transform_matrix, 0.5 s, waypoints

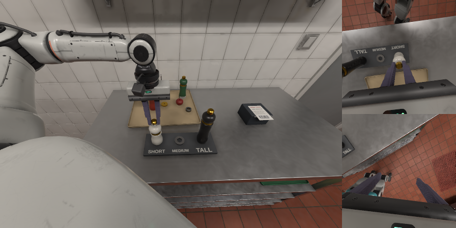R 396 -351 324, 0 0 -100, 0 -100 0, 128. L 357 291 166, 0 0 -100, -63 77 0, 24. Base. Head 36 43. Camera 137 49 504, 59 43 -68, 59 -81 0
right matrix: 1.000 0.000 0.000 0.396 0.000 -1.000 0.001 -0.351 0.000 -0.001 -1.000 0.324; gripper: 0.128
left matrix: -0.774 -0.633 0.003 0.357 -0.633 0.774 0.000 0.291 -0.002 -0.002 -1.000 0.166; gripper: 0.024
base: 0.000 0.000 0.000
head: 0.625 0.752

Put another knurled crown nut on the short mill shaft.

left matrix: -0.774 -0.633 0.004 0.357 -0.633 0.774 0.000 0.292 -0.003 -0.003 -1.000 0.157; gripper: 0.000
